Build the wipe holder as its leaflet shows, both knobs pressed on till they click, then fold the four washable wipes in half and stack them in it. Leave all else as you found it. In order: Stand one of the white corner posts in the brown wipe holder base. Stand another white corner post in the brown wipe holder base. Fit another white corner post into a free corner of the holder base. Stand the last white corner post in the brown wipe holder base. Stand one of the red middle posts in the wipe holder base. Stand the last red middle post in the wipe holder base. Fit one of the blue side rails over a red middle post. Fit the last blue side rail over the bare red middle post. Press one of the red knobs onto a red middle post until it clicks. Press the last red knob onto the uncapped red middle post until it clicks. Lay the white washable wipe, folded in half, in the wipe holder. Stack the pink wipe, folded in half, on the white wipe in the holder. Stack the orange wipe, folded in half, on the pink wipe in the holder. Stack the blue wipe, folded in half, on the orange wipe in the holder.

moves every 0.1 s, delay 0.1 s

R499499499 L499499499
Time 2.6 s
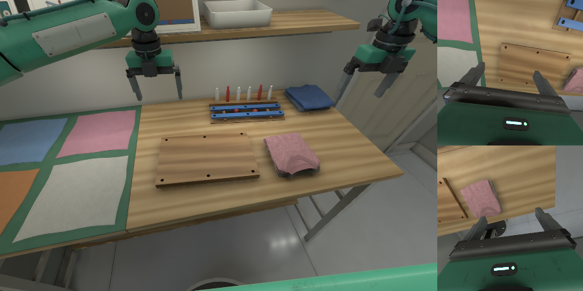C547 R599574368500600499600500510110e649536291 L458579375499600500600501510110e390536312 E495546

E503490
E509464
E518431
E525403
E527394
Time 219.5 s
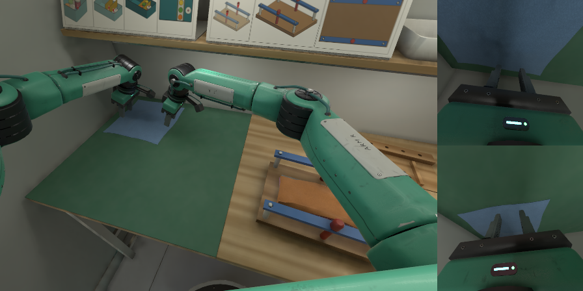C547 R453621399461592511471500404040e551567340 L404620414461591512471500404040e399551318 E494546

hold
hold
hold
hold
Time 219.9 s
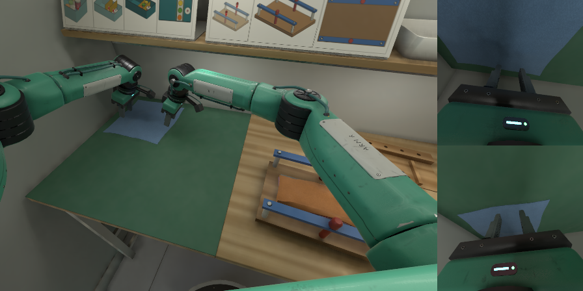C547 R452622400461592511471500404040e551567340 L404620414461591512471500404040e399552319 E494546

R501498499 L501498499
R497500504 L497500504
R493502510 L494502510
R490506515 L491506515
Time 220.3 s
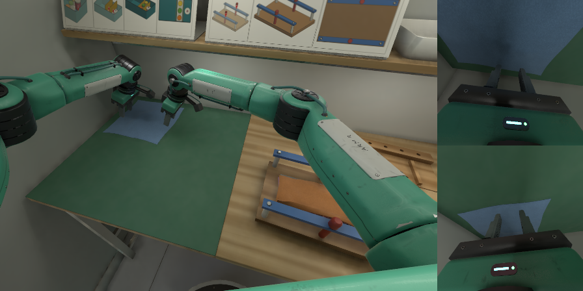C546 R451622401461591511471500404040e549567340 L402621416461591512471500404040e400552320 E494546

R489510516 L491510516
R492512511 L493512511
R497510506501501500500 L496509506
R501505502 L499504501
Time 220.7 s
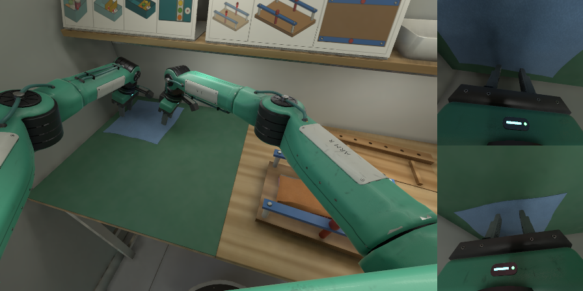C547 R447626407461592511471499404040e538569337 L399625422461591511471500404040e408558323 E494546

hold
R501499498
hold
hold
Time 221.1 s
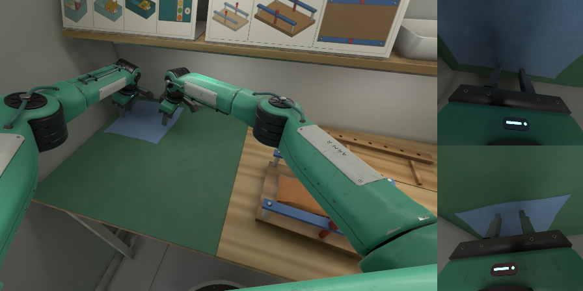C546 R447627407461591512471500404040e537570337 L399626422461591512471500404040e409560323 E494546

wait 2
L501498497
hold
R501498498
hold
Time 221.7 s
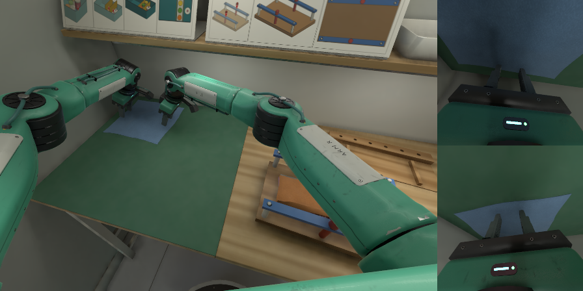C546 R447627407461591512471500404040e537570337 L399626422461591512471500404040e409560323 E494546

hold
R502499498 L501499498
R502501498 L501500498
R502502499 L501502498
R501502499 L501502498
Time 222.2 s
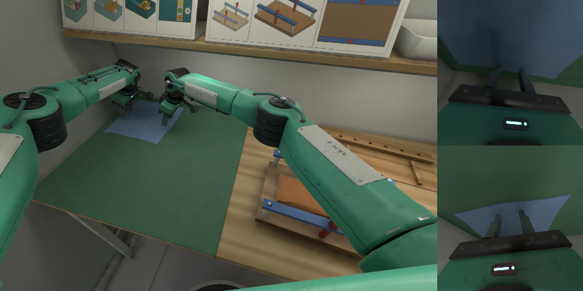C546 R447628407461591512471500404040e537570337 L399626422461591512471500404040e409560323 E494546

R501502498 L501502498
R501503498 L501502498
R502503498 L501502498
R501502498 L501502498
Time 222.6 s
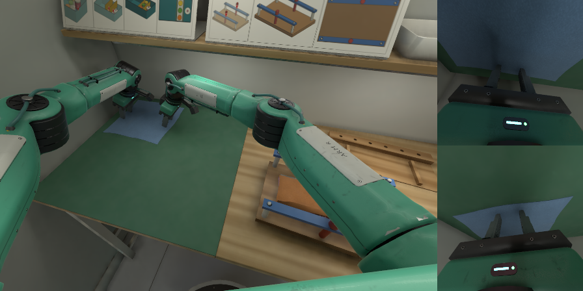C546 R447629407461591512471500404040e537571337 L399628422461591512471500404040e410561323 E494546

R501502499500500500494 L501502498500501500493
R501503499
L501503498500500500500
hold
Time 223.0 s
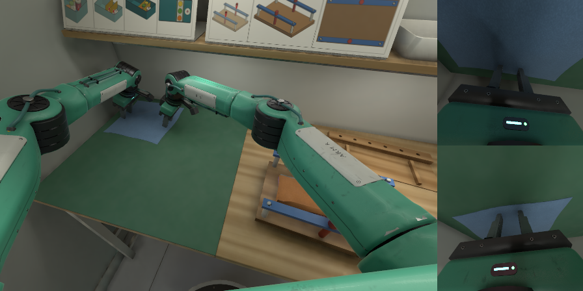C546 R447630408461591512471500404035e536571337 L398628422461591512471500404033e409561324 E494546

R502502499500500500494 L501502498500500500496
hold
R502503500 L501503499
hold
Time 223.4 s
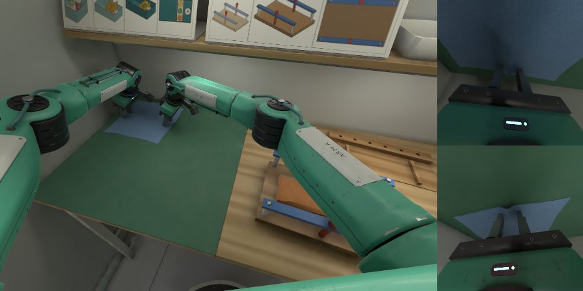C546 R447630407461591512471500404029e536571337 L398628422461591512471500404030e409561324 E494546

R502502500500500500494 L501502499500500500493
hold
hold
hold
R502503500500500499495 L501502498500500500496
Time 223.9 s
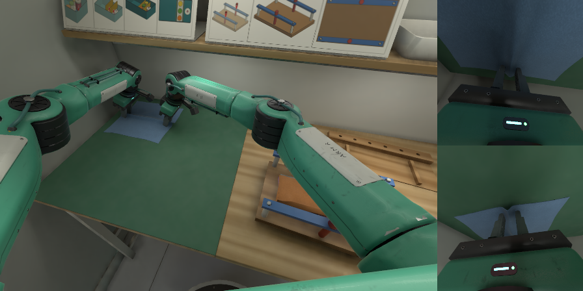C546 R447630408461591511471500404024e536571337 L398628422461591512471500404023e410562324 E494546

hold
R502502500
hold
R502502500501501500493 L501502499500500500492
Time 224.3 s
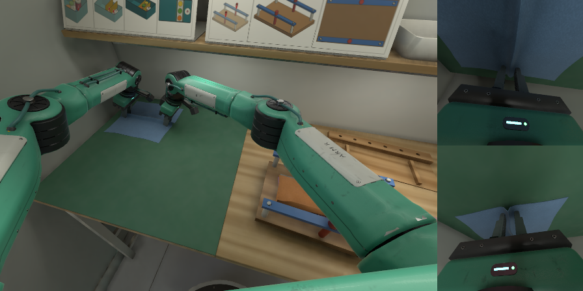C546 R447630408461591511471500404019e535571337 L398628422461591512471500404020e410561324 E494546

hold
hold
hold
R502503500500500500496 L501503498500500500496
